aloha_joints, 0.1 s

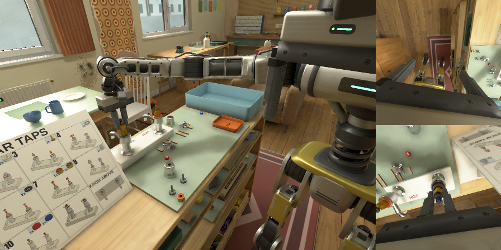R joints 77 65 -63 54 -104 99 -114, 461 -573 173, 0 0 -100, 98 18 0, 21. L joints 131 10 -101 78 -50 96 -114, 404 -1 390, 0 0 -100, 0 -100 0, 110. Torso joints 468. Base. Camera 649 60 513, -53 -68 -50, -78 63 -4
[2.295, 0.173, -1.764, 1.361, -0.866, 1.674, -1.985, 1.00, 1.345, 1.142, -1.093, 0.942, -1.807, 1.732, -1.998, 0.19, 0.468, 0.000, 0.000, 0.000]

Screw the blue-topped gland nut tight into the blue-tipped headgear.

[2.294, 0.171, -1.764, 1.359, -0.866, 1.674, -1.985, 1.00, 1.330, 1.140, -1.085, 0.939, -1.809, 1.723, -1.808, 0.00, 0.468, 0.000, 0.000, 0.000]
